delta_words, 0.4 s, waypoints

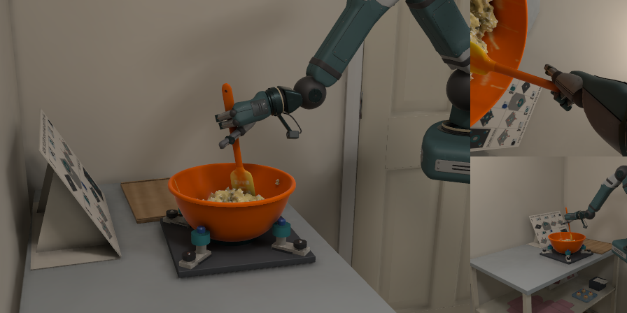R -54 331 1369, -87 34 36, -43 -14 -89, 0, tips 65 95 80, 22 46 55, 5 46 55. Base. Camera 606, 0 28 96, 100 0 0

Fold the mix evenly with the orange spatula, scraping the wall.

R up 29 near 3 tipnear 1t500500500i501503500m501502497 B500500500
